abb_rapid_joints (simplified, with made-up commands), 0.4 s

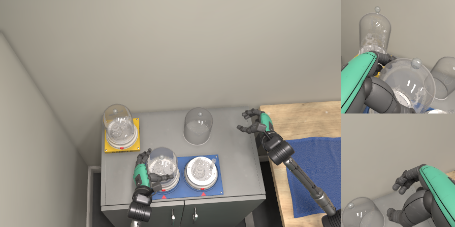R joints 32 33 -23 115 15 -77 93, 587 -176 268, 50 50 -71, 71 -71 0, 36, tips 15 21 124, 24 72 126, 6 72 125, -10 40 66, -22 39 60. L joints 8 38 -16 117 27 -45 74, 532 150 176, 36 -69 -62, -91 -42 -6, 96, tips 24 14 122, 23 -112 122, 3 -108 125, -14 -102 121, -28 -100 105. Torso joints 318. Camera 136 219 1406, 43 -12 -90, -25 -97 1
T_ROB_R: MoveAbsJ [32.4,33.1,-23.3,114.8,15.2,-77.3,93.3], v10, fine, tool0;
T_ROB_R: g_MoveTo 35.8;
T_ROB_R: Set_thumb [14.6,21.4,124.3];
T_ROB_R: Set_index [23.7,72.1,125.7];
T_ROB_R: Set_middle [6.1,72.4,125.3];
T_ROB_R: Set_ring [-10.0,40.0,66.0];
T_ROB_R: Set_little [-21.6,38.8,59.8];
T_ROB_L: MoveAbsJ [8.4,37.6,-16.1,117.1,27.4,-45.2,74.5], v10, fine, tool0;
T_ROB_L: g_MoveTo 96.0;
T_ROB_L: Set_thumb [23.9,14.2,122.1];
T_ROB_L: Set_index [23.4,-111.7,121.8];
T_ROB_L: Set_middle [2.8,-107.9,125.0];
T_ROB_L: Set_ring [-14.5,-101.7,121.4];
T_ROB_L: Set_little [-28.1,-99.5,104.9];
Set_torso [318.5];

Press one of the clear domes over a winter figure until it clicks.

T_ROB_R: MoveAbsJ [32.3,33.1,-23.3,114.8,15.1,-77.3,93.4], v10, fine, tool0;
T_ROB_R: g_MoveTo 35.3;
T_ROB_R: Set_thumb [14.8,21.5,124.4];
T_ROB_R: Set_index [23.7,72.9,125.7];
T_ROB_R: Set_middle [6.0,71.6,125.4];
T_ROB_R: Set_ring [-10.0,40.0,65.9];
T_ROB_R: Set_little [-21.4,38.8,59.8];
T_ROB_L: MoveAbsJ [7.2,37.5,-16.1,116.5,27.1,-43.5,74.1], v30, fine, tool0;
T_ROB_L: g_MoveTo 94.3;
T_ROB_L: Set_thumb [21.8,-4.8,124.1];
T_ROB_L: Set_index [21.4,-90.4,128.0];
T_ROB_L: Set_middle [4.4,-96.9,126.3];
T_ROB_L: Set_ring [-12.4,-97.4,121.6];
T_ROB_L: Set_little [-27.3,-99.7,104.7];
